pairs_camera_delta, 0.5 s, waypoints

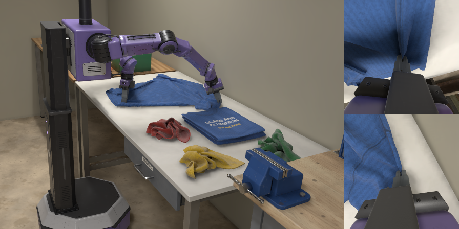R 262 -79 2147, 37 76 54, 93 -32 -19, 3. L -262 -80 2131, -14 94 32, -14 30 -94, 3. Base. Camera 1546, 5 -93 -37

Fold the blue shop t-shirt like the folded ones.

R: position x=-4 y=-50 z=+6 rotation rx=+3.5 ry=+6.6 rz=+3.8 grip=+3 | L: position x=-4 y=-8 z=-6 rotation rx=-2.1 ry=-2.7 rz=-1.5 grip=-3
